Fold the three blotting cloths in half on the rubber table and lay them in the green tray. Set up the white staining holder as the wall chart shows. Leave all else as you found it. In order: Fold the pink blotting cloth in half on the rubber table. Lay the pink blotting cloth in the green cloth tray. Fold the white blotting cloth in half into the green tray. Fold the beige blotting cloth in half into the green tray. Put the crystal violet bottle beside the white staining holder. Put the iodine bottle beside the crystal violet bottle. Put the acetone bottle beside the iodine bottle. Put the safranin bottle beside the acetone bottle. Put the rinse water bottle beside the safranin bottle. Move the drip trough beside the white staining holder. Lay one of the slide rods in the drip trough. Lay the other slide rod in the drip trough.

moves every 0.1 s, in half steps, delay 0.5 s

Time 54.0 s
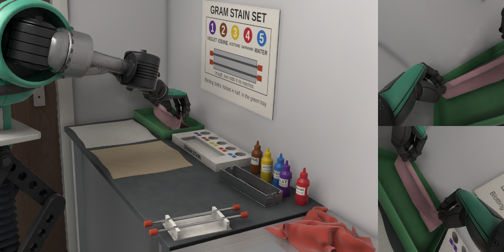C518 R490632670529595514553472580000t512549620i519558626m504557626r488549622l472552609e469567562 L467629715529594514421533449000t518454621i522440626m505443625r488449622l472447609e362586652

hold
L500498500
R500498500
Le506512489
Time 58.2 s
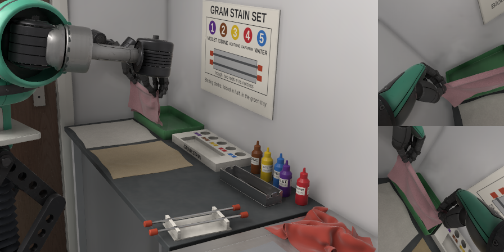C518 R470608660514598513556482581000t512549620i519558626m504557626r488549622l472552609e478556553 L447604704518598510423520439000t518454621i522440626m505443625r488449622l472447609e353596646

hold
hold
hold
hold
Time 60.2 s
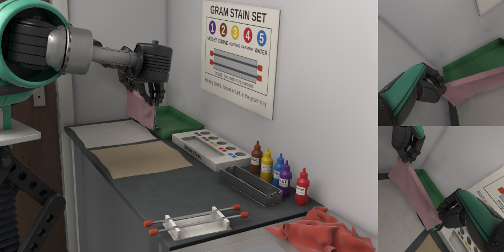C518 R467615659514598512556482581000t512549620i519558626m504557626r488549622l472552609e477559553 L445611703518598509423520439000t518454621i522440626m505443625r488449622l472447609e350599643

Le544520455
L502498500e544514457
Le541510462
hold
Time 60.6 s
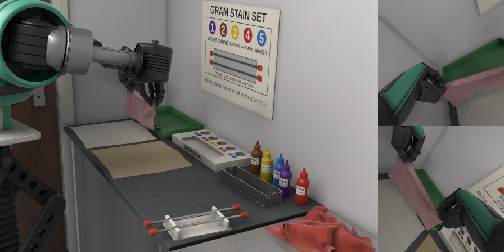C518 R467615659514598512556482581000t512549620i519558626m504557626r488549622l472552609e477559553 L445611703518598509423520439000t518454621i522440626m505443625r488449622l472447609e351600642

hold
hold
hold
R491496495 L489496496
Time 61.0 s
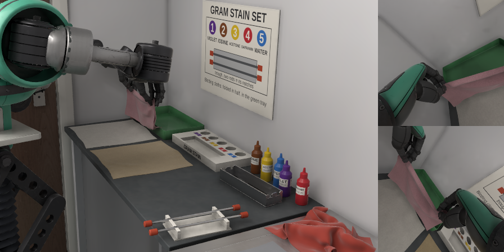C518 R467615659514598512556482581000t512549620i519558626m504557626r488549622l472552609e477559553 L445611703518598509423520439000t518454621i522440626m505443625r488449622l472447609e360603634

R484494490 L480492491500498500500e480506501
R480490487 L476490489e474506504
R478492489 L478492491500498500500e473506506
R485504494 L487504494e477504505
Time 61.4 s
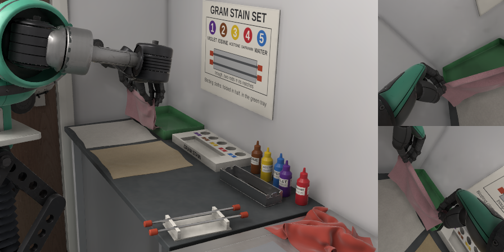C518 R467615659514598512556482581000t512549620i519558626m504557626r488549622l472552609e477559553 L445611703517598509423519439000t518454621i522440626m505443625r488449622l472447609e361603633

R495516497 L495518497498498500500e480502505
R500514500 L500514500e488500504
hold
R500500498
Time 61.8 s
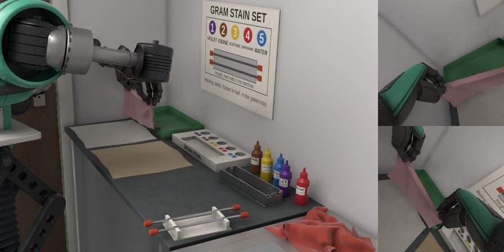C518 R464614657514598512556482581000t512549620i519558626m504557626r488549622l472552609e478559553 L441610702517598510424520438000t518454621i522440626m505443625r488449622l472447609e356605633

hold
hold
R500500500
hold
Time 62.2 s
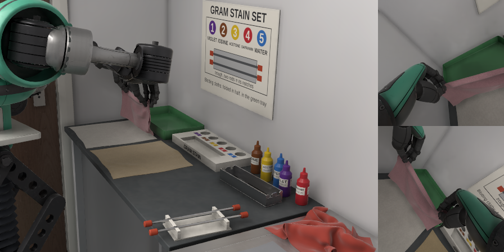C518 R463616657514598512556482581000t512549620i519558626m504557626r488549622l472552609e477560553 L440612701517598509425519437000t518454621i522440626m505443625r488449622l472447609e354605634

hold
hold
hold
hold
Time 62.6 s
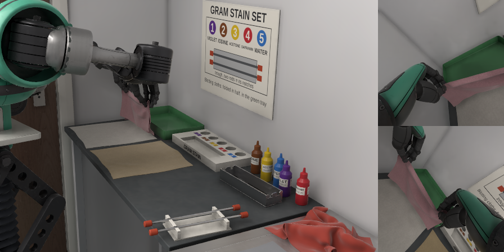C518 R463616656514598512556482581000t512549620i519558626m504557626r488549622l472552609e477560553 L440612701517598509424519437000t518454621i522440626m505443625r488449622l472447609e354605634

hold
R517500508 L517500508e502490516
R535502515 L533502517e508480529
R543502520 L542502522e520476527
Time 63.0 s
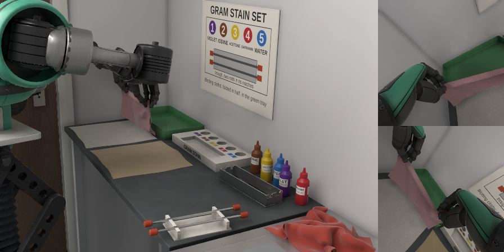C518 R463616657514598512556482581000t512549620i519558626m504557626r488549622l472552609e477560553 L440612701517598509424519437000t518454621i522440626m505443625r488449622l472447609e354605634

R544502522 L542504522
R542500522 L541502520
R541504520 L541504520
R539516519502500498500 L539516519502500498500e520478515
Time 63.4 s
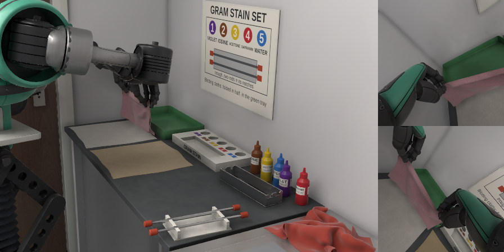C518 R464616657514598512556482581000t512549620i519558626m504557626r488549622l472552609e477560553 L441612701517598509424519437000t518454621i522440626m505443625r488449622l472447609e354604635

R537532517 L537532517e511480517
R537540517502500498500 L533542519502500498500e512484512
R535538517504500497500 L533542517501500496500e514484510
R522524511 L522526511
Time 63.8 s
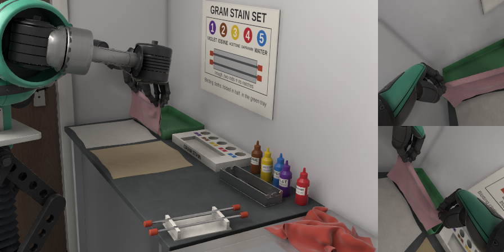C518 R473617662514598512556482581000t512549620i519558626m504557626r488549622l472552609e476559555 L451613706517598509424519437000t518454621i522440626m505443625r488449622l472447609e361598640

R508508503
hold
hold
hold
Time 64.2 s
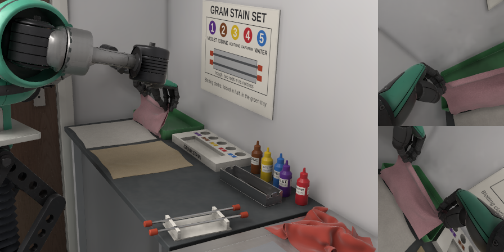C518 R481623666515598513556481581000t512549620i519558626m504557626r488549622l472552609e474562557 L459620710518598509424520438000t518454621i522440626m505443625r488449622l472447609e364594643

hold
hold
L500500502
hold
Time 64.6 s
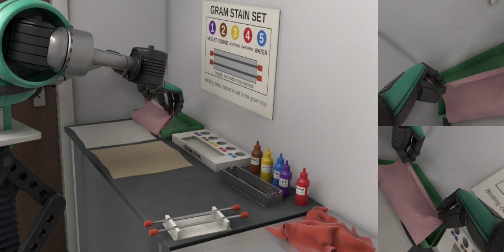C518 R483625667515598514556480580000t512549620i519558626m504557626r488549622l472552609e474563557 L461622711519598510425521438000t518454621i522440626m505443625r488449622l472447609e365593644

hold
R500500500 L498498500
hold
B503499500
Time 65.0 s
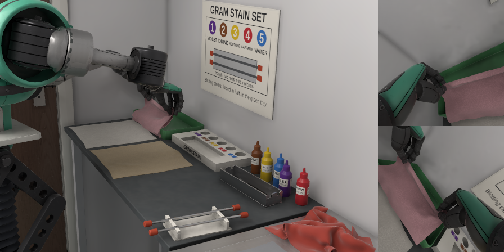C518 R483625667515598514556480580000t512549620i519558626m504557626r488549622l472552609e474563557 L461622711519598510425521438000t518454621i522440626m505443625r488449622l472447609e365593643

B509497500
B515495500
B517495500
B514496500
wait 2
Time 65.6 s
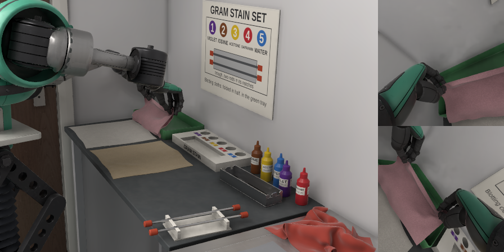C518 R483625667516598514556480580000t512549620i519558626m504557626r488549622l472552609e474563558 L461622712520598510425522438000t518454621i522440626m505443625r488449622l472447609e365593644

hold
hold
hold
hold
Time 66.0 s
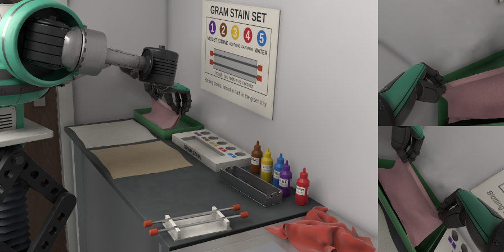C518 R491626671515598513556480580000t512549620i519558626m504557626r488549622l472552609e480563561 L468623715519598509425521438000t518454621i522440626m505443625r488449622l472447609e371593647

hold
hold
hold
R502506502502502498500 L502508500502500498500
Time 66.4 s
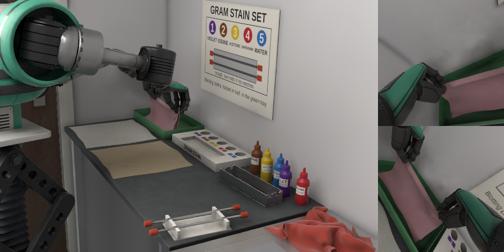C518 R489625670516598514556480580000t512549620i519558626m504557626r488549622l472552609e480563561 L466622714520598510425521438000t518454621i522440626m505443625r488449622l472447609e371593647

R509518505503506495500 L508518503501500496500
R513524504503506495500 L513524504503500495500
R513520504505506495500 L511522506503500495500e500498502
R511518504505506495500 L509522505503500495500e497496507
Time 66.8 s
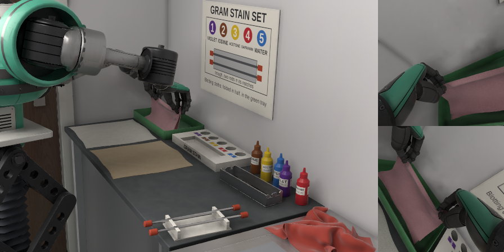C518 R489625670515598514556480580000t512549620i519558626m504557626r488549622l472552609e480563561 L467622715520598510425521438000t518454621i522440626m505443625r488449622l472447609e371593647

R509520505505506495500 L509520505503498493500e497496507
R513518506505504495500 L513518506503498493500
R517516506503502495500 L515518508503500493500
R519514507503502495500 L519516507503502493500
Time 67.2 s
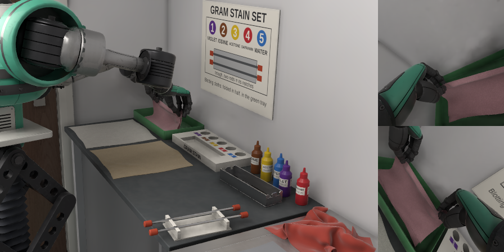C518 R492629671519597516558476578000t512549620i519558626m504557626r488549622l472552609e478565562 L469626716522597511425525438000t518454621i522440626m505443625r488449622l472447609e372593646

R517512508503500495500 L517516508503500493500
R511508504503500495500 L511508506
hold
L500498500
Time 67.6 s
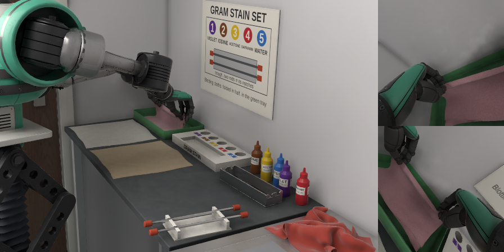C518 R494633672522596518560472575000t512549620i519558626m504557626r488549622l472552609e476567563 L471630717526596513427528438000t518454621i522440626m505443625r488449622l472447609e372593647

hold
hold
hold
hold
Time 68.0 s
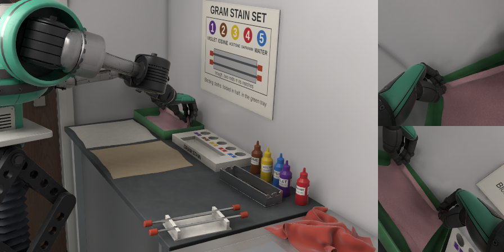C518 R497635674525595520559469575000t512549620i519558626m504557626r488549622l472552609e475569565 L474633718529595515428532439000t518454621i522440626m505443625r488449622l472447609e375591647

L500498498
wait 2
L500500500
hold
R502502502 L504504501
R509510505498500502500 L509510505498500502500
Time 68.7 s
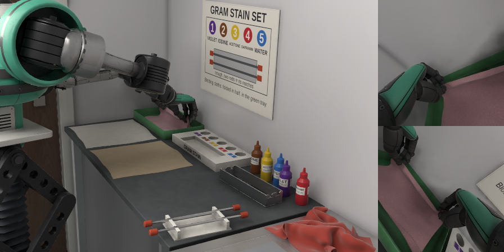C518 R497635674525595520559469574000t512549620i519558626m504557626r488549622l472552609e475569564 L474632718529595515428532439000t518454621i522440626m505443625r488449622l472447609e375591647

R513516506 L511516506
R513516508499500504500 L511518508499500504500
R511514504 L509516507499500504500
hold
hold
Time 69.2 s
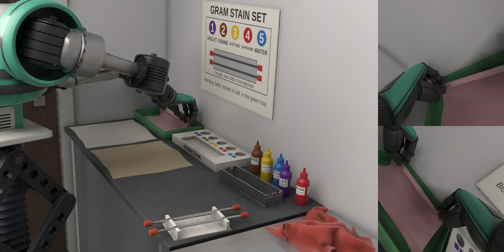C518 R498636674524595519559470575000t512549620i519558626m504557626r488549622l472552609e474569565 L475634718528595514427531439000t518454621i522440626m505443625r488449622l472447609e376590647

R500498500
hold
hold
R500498500498500500500t506520490i501479491m501489495r500501500 Lt501478489i498520492m500509496
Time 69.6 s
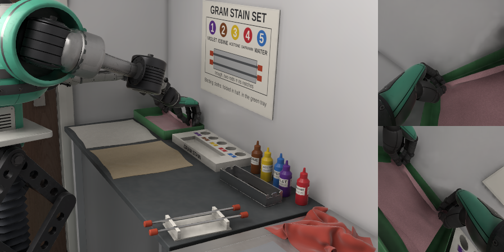C518 R500639675522596519560471575000t512549620i519558626m504557626r488549622l472552609e472570567 L477637720526596513427529438000t518454621i522440626m505443625r488449622l472447609e381586647

Rt505508497i501487495m501494497r500504500l500503500 L502498502t499491496i498513495m500505497r500497500l500497500
R500498500t503492502i501497498m501500498r500507500l499508500 Lt497505501i498504498m500500499r500494500l500494500
R500498500t502488504i500499499m500500499r500507500l500505500 L502496500t496511503i498501499m500498499r500492500l500494500
Rt502483504i500502499m500503499r500508500l500506500 Lt497514503i499499499m499497499r500493500l500493500
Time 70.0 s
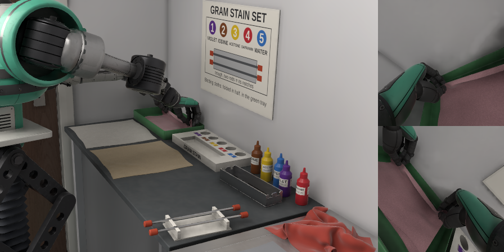C518 R500639675523596519560471575000t512549620i519558626m504557626r488549622l472552609e472570567 L477637720526596513427529438000t518454621i522440626m505443625r488449622l472447609e380586647

R502496500t501487503l501505500 L502498500t497512502i500497500m499496500l500495500
Rt500493501i500505500m500505500r500506500l500507500 L502498500t499506501i500496501r500496500l500495500
R500496500t500499500i500502500m500502500r500503500l500504500 L502494500t500502500m500497501
R500488500t500500499i500502500m500502500r500503500l500503500 L500486500l500498500
